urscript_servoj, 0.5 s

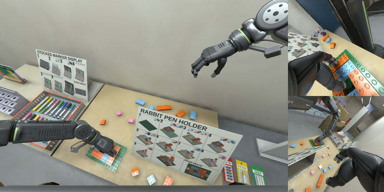R joints 112 66 -99 105 129 -73 -49, 450 -219 422, 0 1 -100, 7 100 1, 51, tips 13 7 105, 20 71 105, 6 71 105, -8 34 56, -18 33 50. L joints 66 61 -118 114 95 -35 -76, 279 192 43, 3 5 -100, 40 92 6, 54, tips 12 -7 105, 20 -74 105, 5 -74 106, -8 -33 55, -18 -32 50. Torso joints 819. Base. Head 0 52. Camera 129 0 702, 62 0 -78, 0 -100 0
servoj([1.9553, 1.1473, -1.7320, 1.8322, 2.2529, -1.2674, -0.8563]) # right
rq_move(94) # right
set_thumb([0.013, 0.007, 0.105]) # right
set_index([0.020, 0.071, 0.105]) # right
set_middle([0.006, 0.071, 0.105]) # right
set_ring([-0.008, 0.034, 0.056]) # right
set_little([-0.018, 0.033, 0.050]) # right
servoj([1.1513, 1.0600, -2.0671, 1.9839, 1.6612, -0.6078, -1.3305]) # left
rq_move(84) # left
set_thumb([0.012, -0.007, 0.105]) # left
set_index([0.020, -0.074, 0.105]) # left
set_middle([0.005, -0.074, 0.106]) # left
set_ring([-0.008, -0.033, 0.055]) # left
set_little([-0.018, -0.032, 0.050]) # left
set_torso([0.819])
set_base([0.000, 0.000, 0.0000])
set_head([-0.0001, 0.9003])

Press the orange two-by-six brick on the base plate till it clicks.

rq_move(93) # right
set_thumb([0.013, 0.008, 0.105]) # right
set_ring([-0.008, 0.034, 0.055]) # right
servoj([1.1880, 1.0865, -2.0726, 2.0226, 1.6038, -0.6468, -1.2633]) # left
rq_move(93) # left
set_thumb([0.012, -0.008, 0.105]) # left
set_index([0.020, -0.072, 0.105]) # left
set_middle([0.005, -0.072, 0.105]) # left
set_little([-0.018, -0.032, 0.049]) # left
set_base([0.000, 0.000, 0.0003])
set_head([0.0028, 0.9031])
